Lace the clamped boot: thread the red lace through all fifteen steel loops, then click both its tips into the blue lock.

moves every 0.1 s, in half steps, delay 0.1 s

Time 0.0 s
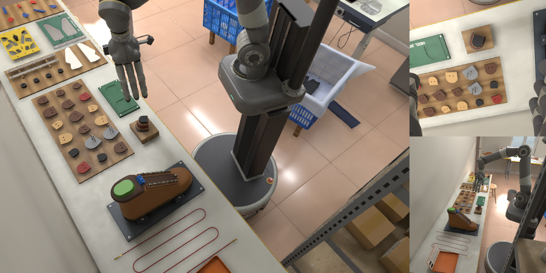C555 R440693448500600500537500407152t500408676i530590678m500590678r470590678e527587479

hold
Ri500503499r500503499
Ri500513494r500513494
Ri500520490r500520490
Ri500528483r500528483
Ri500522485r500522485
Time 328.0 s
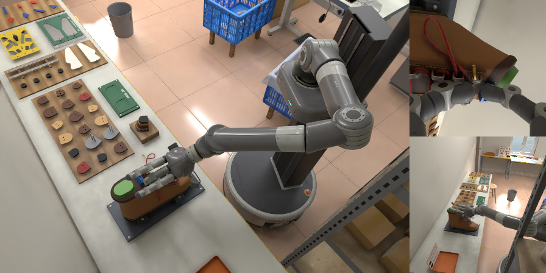C555 R463729362419549468475421444007t500483658i530625657m500514660r470625657e613664378

hold
R502494503504498502500
R510486508512492504500
R515480512528484506500t500500501
R514478510544472509500t500501500e516506499
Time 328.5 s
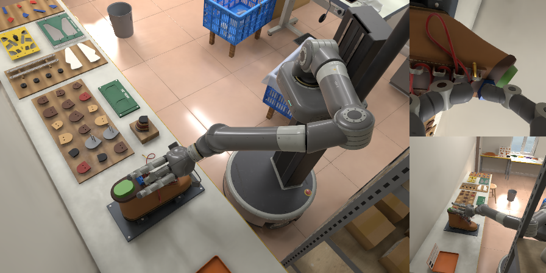C555 R464728362419549468476422442008t500482657i530625657m500514660r470625657e614664378

R512486507557462513500t500501500e514530496
R510494501568452515500e510548493
R509496496572448515500e501552494
R508498494570446516500e498550497
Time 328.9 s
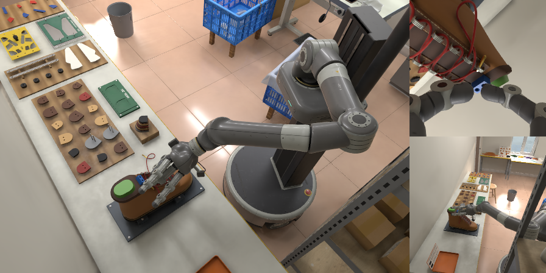C555 R467725364422554468500448415008t500483658i530625657m500514660r470625657e617670377

R507502496570444516500e493554497
R507502496571444518500
R506500494569442517500
R506504494566440516500e482548502
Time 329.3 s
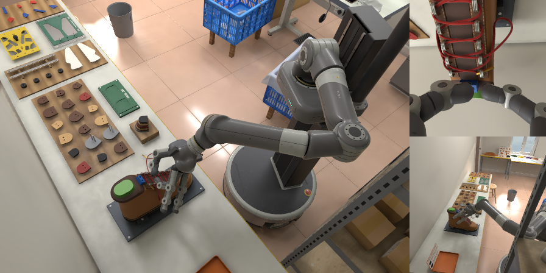C555 R469724363429563469547509412008t500483658i530625657m500514660r470625657e617681377

R506502494563438516500e481548503
R507502496563436516500
R506500494562434514500
R504502495561434513500
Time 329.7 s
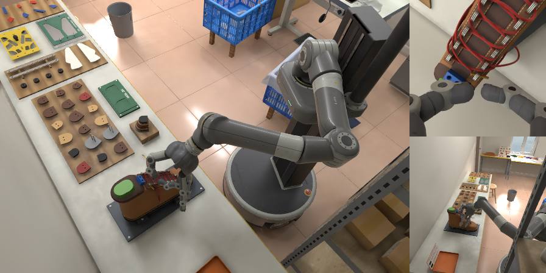C555 R471725361435570470575552459008t500483658i530625657m500514660r470625657e613691377

R501506494559436514500e471534507
R497508492555438514500
R496510493545444511500
R493510493536454507500
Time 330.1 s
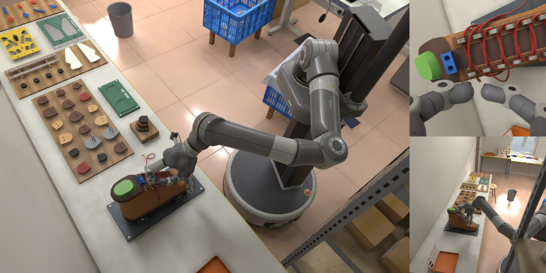C555 R471727360442577474573564525008t500483658i530625657m500514660r470625657e607698379

R493508497522472505500e480516506
R497504499508488502500
hold
R500498500
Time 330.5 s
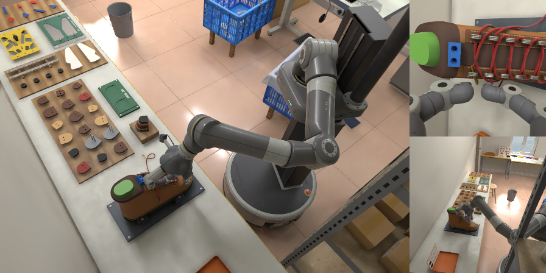C555 R470729359445580475561559553008t500483658i530625657m500514660r470625657e603701380

hold
R496504498500498500500
R491510494502494499500
R488514493503492498500
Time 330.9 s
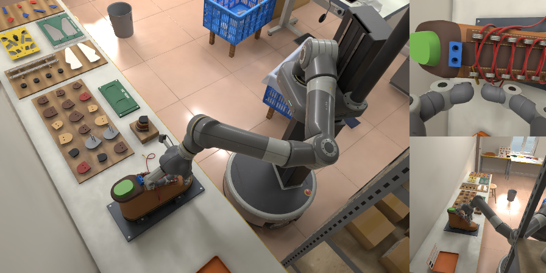C555 R470729359445580474560559554008t500483658i530625657m500514660r470625657e603701380

R489514495
R492510496
R495508496
R495506496
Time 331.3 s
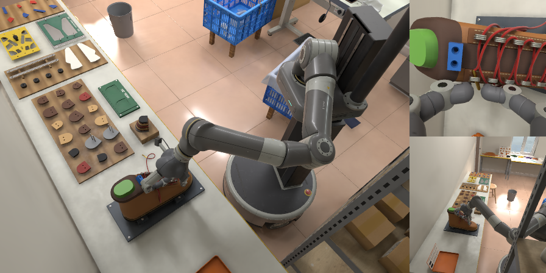C555 R468732357447581474559557556008t500483658i530625657m500514660r470625657e600701380

hold
hold
Rt500502500m500498500
Rt500504500m500495500
hold
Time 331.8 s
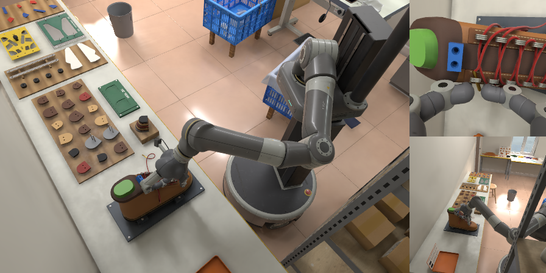C555 R467732357447580474559558556007t500484657i530625657m500514660r470625657e600701380

Rt500504501m500496501
Rt500504501m500496501
Rm500496501
Rt500499500m500495500
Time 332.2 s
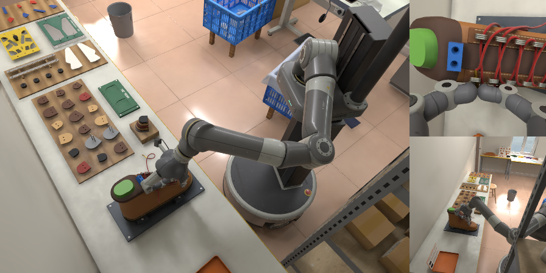C555 R467732357447580474559558556000t500487658i530625657m500510660r470625657e600701380

Rt500500499m500499499
Rt500502498i500497503m500496497r500497503
R502500496503500498500t500504498i500493506r500493506
R507496493506500494500i500493506m500496498
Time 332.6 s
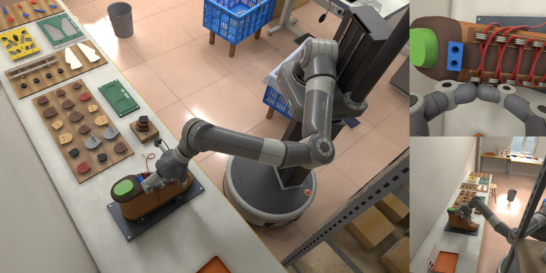C555 R468732357447580474559558556000t500488658i530625657m500508660r470625657e600701380

R512494485501500490500t500503499i500492506r500493506
R517492482496502486500i500492506r500492506
R520494480491502482500i500492506
R519494478488500482500i500492505r500497502
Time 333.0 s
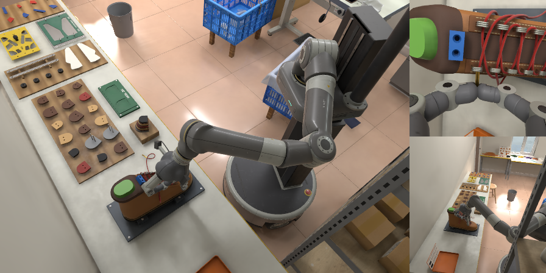C555 R470731355451584475562554557000t500488658i530616664m500508660r470617663e599696379

R512496485490500488500r500497502
hold
Ri500498501r500497502
hold
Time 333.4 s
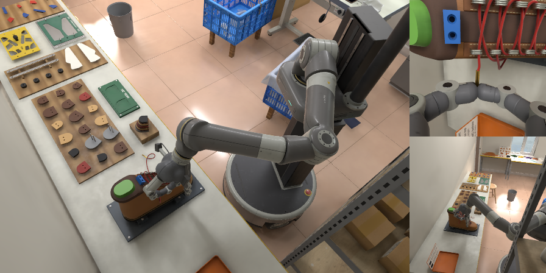C555 R473731351460586469568551553000t500489658i530607670m500508660r470611668e597690379

hold
Ri500499501r500498501
hold
hold
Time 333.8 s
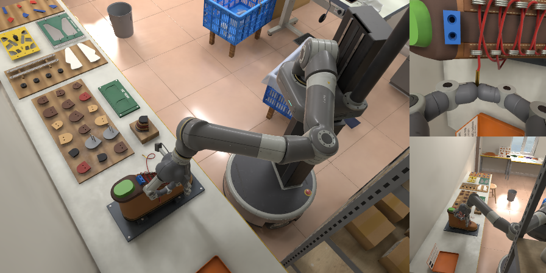C555 R473731351460586469568551553000t500489658i530606670m500508660r470609669e597690379

Rr500498501
hold
R511502505503494501500t500503498i500499501m500495497r500497501e504508499
R532506512512478504500i500497501r500496502e525518498
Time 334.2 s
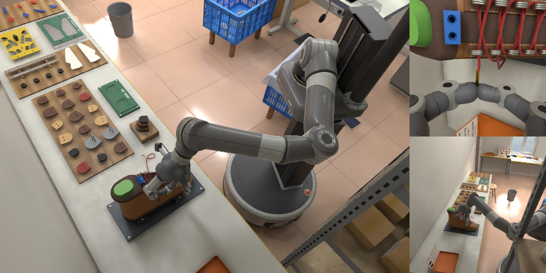C555 R473731351460586469568551553000t500489658i530606671m500508660r470606670e597690379

R551512524519464507500i500497502r500496502e537526497
R564518532524454508500i500497501r500497502
R565528544527446508500i500497501
R559540557527440508500r500498501
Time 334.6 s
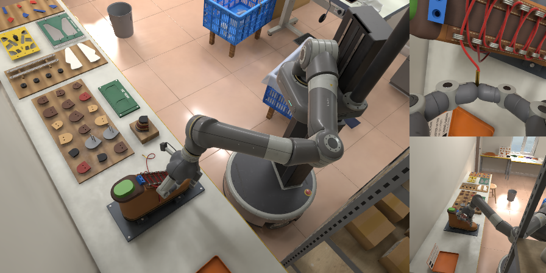C555 R483733356463588471550545574000t500489658i530603673m500508660r470602673e605695378

R553548566527436508500
R552552568529434507500e525530505
R553552570529434507500e527508501
R553552570529434507500e529500500
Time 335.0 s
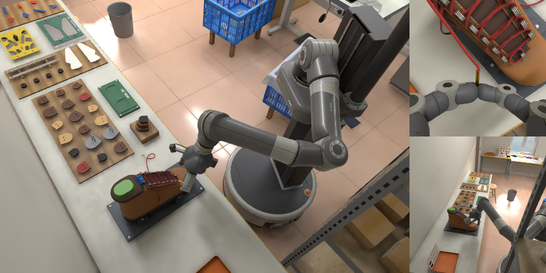C555 R496743369469591474506530595000t500489658i530600673m500508660r470600674e612704379

R547550567529436507500e526496500
R536548562528436506500e516496499
R513538549525438505500e493488497
R472520530521446503500e456492498
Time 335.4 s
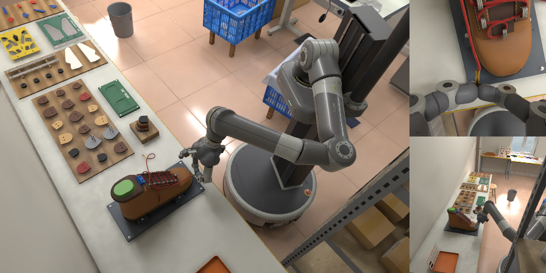C555 R506754384476595479457509590000t500489658i530600673m500508660r470600674e618704379

R442506514518454502500e429494501
R433506508516456502500e427490502
R448510508511464502500e441496505
R476518511506482501500e472504504
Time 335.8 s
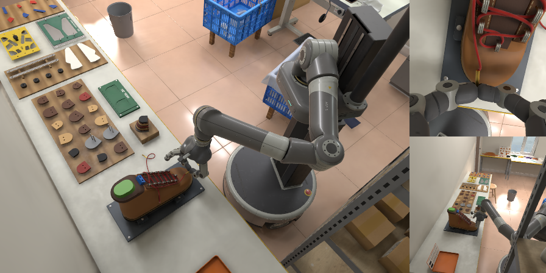C555 R496757389481597484426496567000t500489658i530600673m500508660r470600674e606702379

R496522512503494501500e494504502
R505520511e506498498
R506512508e506496498
R503504505e506498498
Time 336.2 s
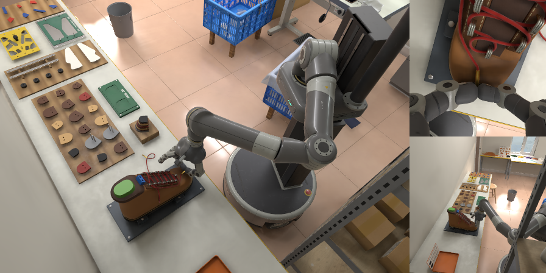C555 R493762391482597485420494560000t500489658i530600673m500508660r470600674e602702380

hold
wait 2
R500500500t500502499m500497498
Rt500501500m500499500
Rt500498500m500501500
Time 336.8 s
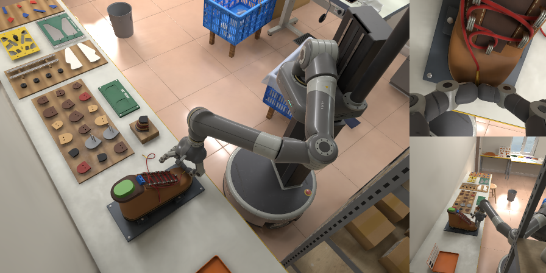C555 R494762392481597485420494560000t500489658i530600673m500508660r470600674e603701380

Rt500497500m500503500
Rt500496500i500502499m500505500r500502499
Ri500512493r500513493
Ri500518489r500518489
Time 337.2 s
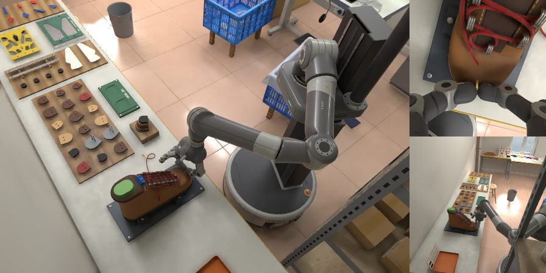C555 R494762392482597485420494560001t500486658i530600673m500511660r470600674e603701380

Ri500518488r500516489
Ri500513491r500511491
Ri500508494r500508493
R498498497
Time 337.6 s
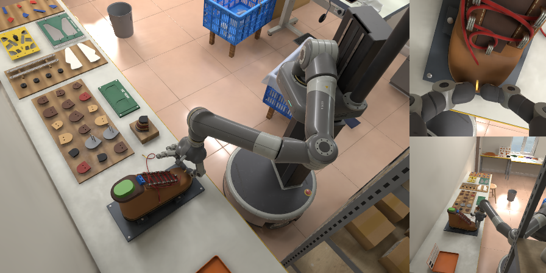C555 R494762392482597485420494560005t500485658i530618662m500513660r470617663e603701380

R493496490r500503497
R491496487i500501499
R488496486r500501499
R487494484
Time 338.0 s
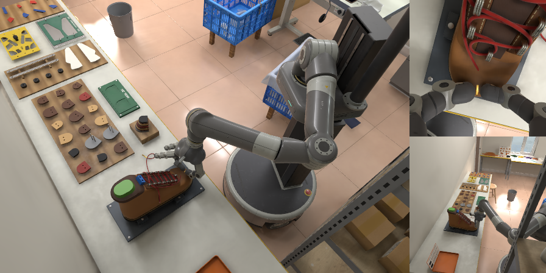C555 R493762390482597485420494560005t500485658i530624657m500513660r470624658e602701380

R487494484
R491496489
R496502493
R499504498
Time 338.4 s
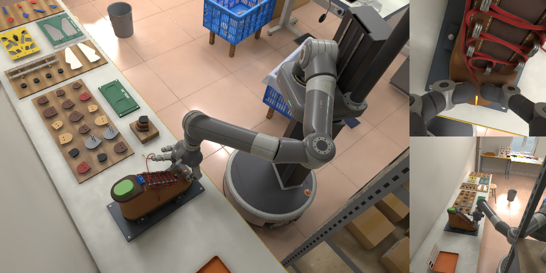C555 R490761387482597485420494560005t500485658i530623658m500513660r470624657e600700380

hold
hold
R501498502
R502496503
R501498502
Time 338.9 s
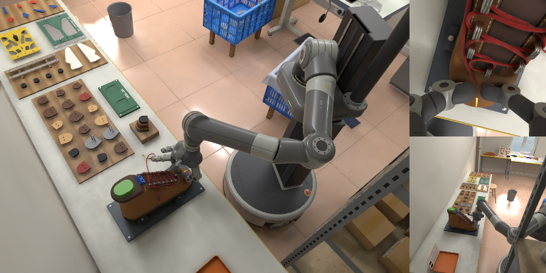C555 R490761386482597485420494560005t500485658i530623658m500513660r470624657e600700380

R500502500
R500504500
hold
hold
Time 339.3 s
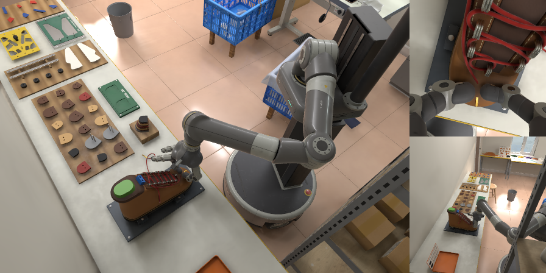C555 R490761386482597485420494560005t500485658i530623658m500513660r470624657e600700380

Rt500504500m500495500
Rt500505500
Rm500495500
Rt500504500m500497500
Rt500501499i500500499m500496498r500499502
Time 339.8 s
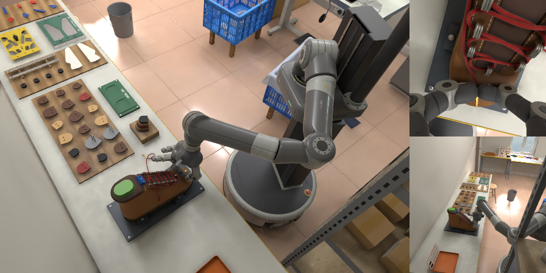C555 R490761387482597485420494560000t500488658i530623658m500509661r470624657e600700380

Rt500502498i500496503m500494497r500495504
Rt500503498i500493505m500494497r500493506
Rt500503498i500494504r500492506
Ri500497502r500492506
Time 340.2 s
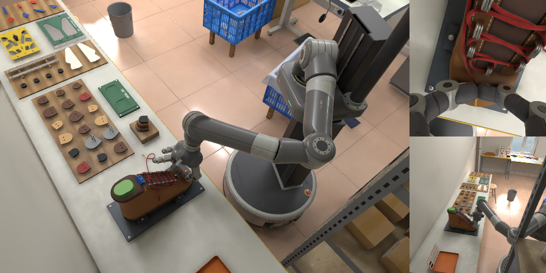C555 R490761386482597485420494560000t500488658i530615665m500508660r470620660e600700380

Rr500492506
R500496500i500502498r500492505
R505478497496504498500i500503498r500492505
R511456488492512496500r500492505
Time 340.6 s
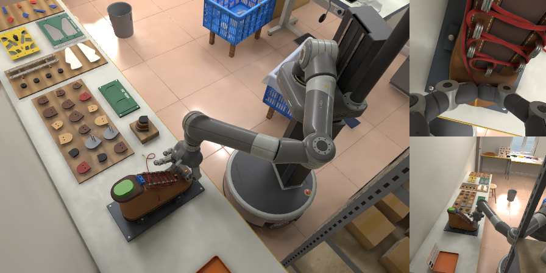C555 R490761386482597485420494560000t500488658i530608670m500508661r470611667e600700380

R517440465484528487500
R522432440473542477500i500503498r500494504
R524426424467552472500e493390497
R527422417466556470500
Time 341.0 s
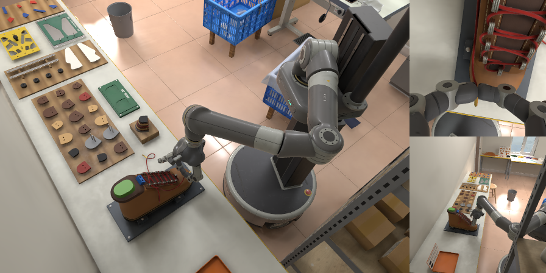C555 R494749378487596476434510575000t500488658i530609670m500508661r470603672e600684378

R530418415463558469500
R529418414461558470500
R529418416462558468500
R529416416464556467500e528420517
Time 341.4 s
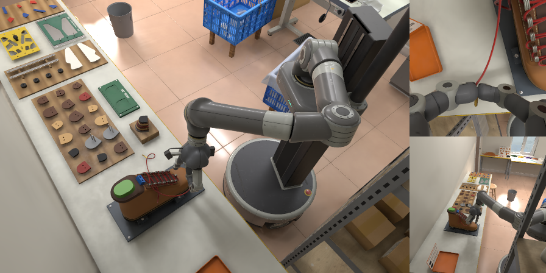C555 R500731359493589454478543587000t500488658i530611669m500508661r470600674e603661379

R525414419464554464500
R522412421465554461500
R517408424462552458500
R515406425463548455500
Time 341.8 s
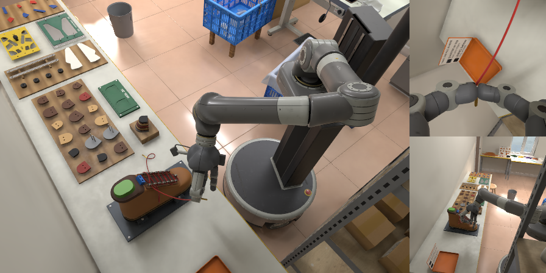C555 R506712340492575435529565571000t500488658i530611669m500508661r470600674e609643384

R511404430465544454500e511440531
R510408436466540455500
R512424446474530464500
R517438457482518476500
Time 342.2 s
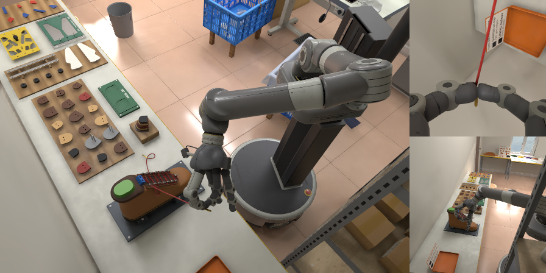C555 R509693326490561421567563540000t500488658i530611668m500508661r470600674e612629391

R523452466490508488500
R526466474
R517480486
hold
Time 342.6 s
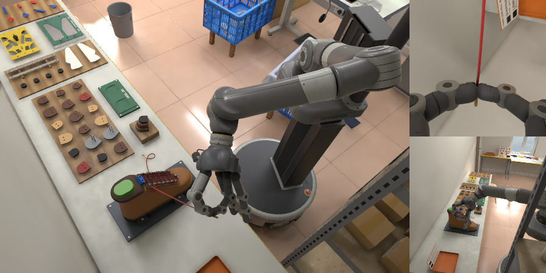C555 R514680316490553416580554525000t500488658i530611668m500508661r470600674e616623395

hold
hold
hold
R492508517493506483500
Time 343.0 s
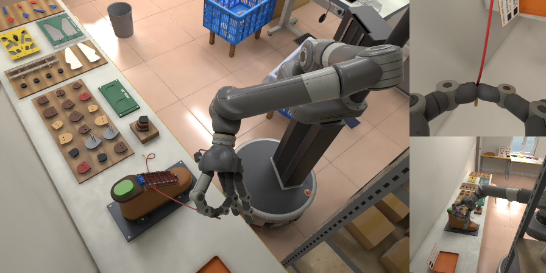C555 R515679316489553416580555525000t500488658i530611668m500508661r470600674e616623395

R484518537486512464500e461480516
R476524554479518449500i500501499m500495497r500501499e440472525
R476528561476520442500r500502499e427468534
R475530564475520437500i500502499r500503498e417472538
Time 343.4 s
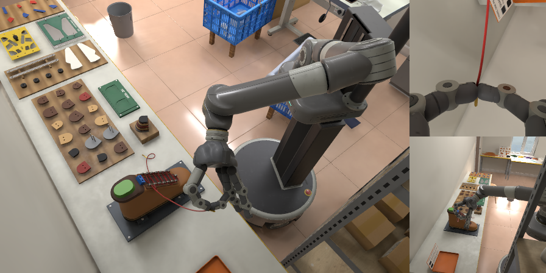C555 R512682323494547412593536513000t500488658i530611669m500508661r470600674e609619398

R474532565476520434500e414480540
R474532565473520434500e414486540
R475532564473520434500e415492542
R475532564476518434500e415500542
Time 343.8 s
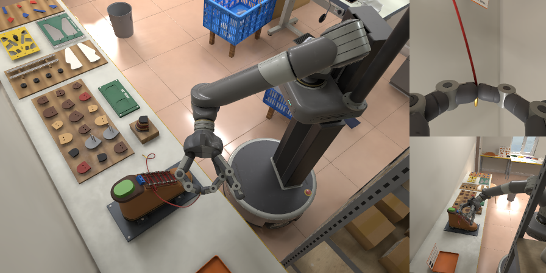C555 R506689336498530405599487494000t500488658i530612668m500508661r470603672e590614407

R474530565478514433500r500501499e415508539
R475530564479506435500e412520537
R475530560480500437500e404528544
R473532561481496436500e401534553
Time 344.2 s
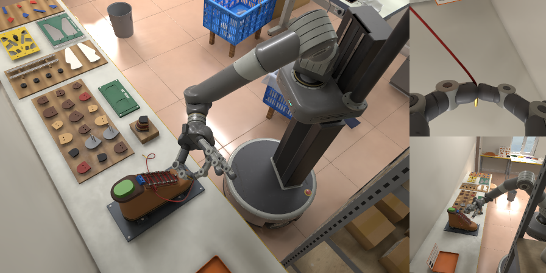C555 R501695350499514401579439490000t500488658i530612667m500508661r470604672e572616415

R474530563480494434500e400538563
R474532563479494432500e405544570
R471532562478494431500e408550575
R469532554480492429500e415556575
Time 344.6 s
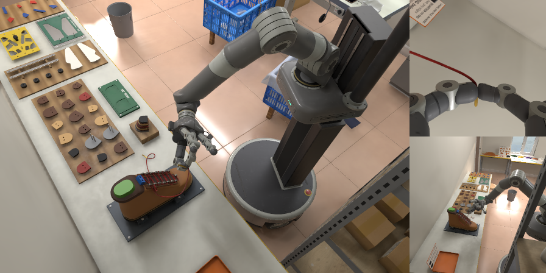C555 R495702364505498400539408504000t500488658i530612667m500508661r470604671e550624429

R465530545480490429500e424560577
R458530530481486431500e431570570
R451528516482482433500e438580562
R445526496482478433500e446590552
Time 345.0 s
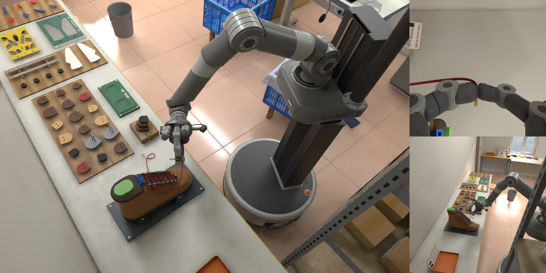C555 R487708373506480402485403519000t500488658i530612667m500508661r470604671e533637445

R439524483482476433500e455598541
R439522476483474434500e463604531
R439522473484474436500e471610521
R446522473488480448500
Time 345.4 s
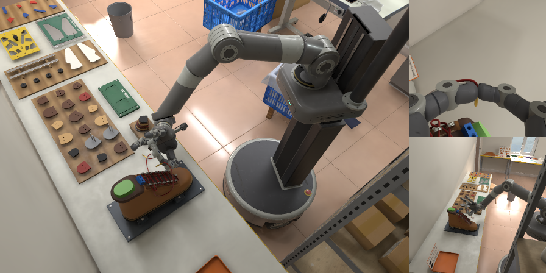C555 R474713371510463408436427523000t500488658i530612667m500508661r470604671e522659455

R459522477490486463500
R471520481496494479500
R483520485
R493512490
